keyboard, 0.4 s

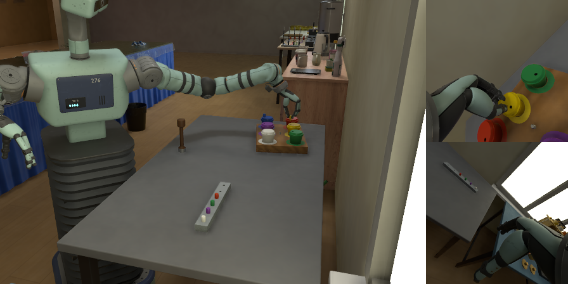R -473 360 841, 0 100 0, 88 0 -47, 81, tips 13 -10 103, 18 89 104, 3 90 105. L 333 455 1540, 0 100 0, -97 0 25, 4, tips 13 -30 104, 20 -46 105, 6 -46 105. Base. Camera 575, 0 35 94, 100 0 0

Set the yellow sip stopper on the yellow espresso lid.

L> d2 f14 x4
